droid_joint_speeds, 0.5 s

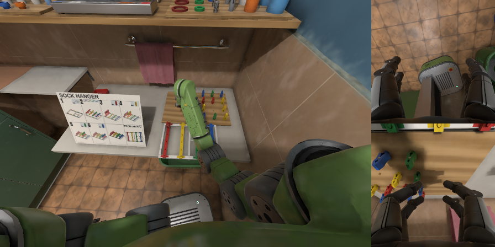R joints -13 11 37 81 123 125 67, 638 -123 920, 50 -12 -86, 23 97 0, 41, tips 19 -28 147, 18 28 147, -18 29 147, -18 -28 146. L joints 90 -48 56 86 39 -116 104, 83 440 684, 0 0 -100, 91 -42 0, 126, tips 18 74 147, 18 -74 147, -18 -74 147, -18 74 147. Torso joints 636. Base. Head -12 54. Camera 103 -14 1472, 57 -12 -81, -20 -98 0

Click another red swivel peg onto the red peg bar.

[0.42, 0.36, -0.22, -0.30, 0.39, -0.33, -0.10, 0.67, 0.000, 0.000, 0.000, 0.000, 0.000, 0.000, 0.000, 0.000, 0.000, 0.000, 0.000, 0.000, 0.00, 0.00, 0.00, 0.00, 0.00, 0.00, 0.00, 0.00, 0.000, 0.000, 0.000, 0.000, 0.000, 0.000, 0.000, 0.000, 0.000, 0.000, 0.000, 0.000, 0.000, 0.000, 0.000, 0.000, 0.00, 0.00]
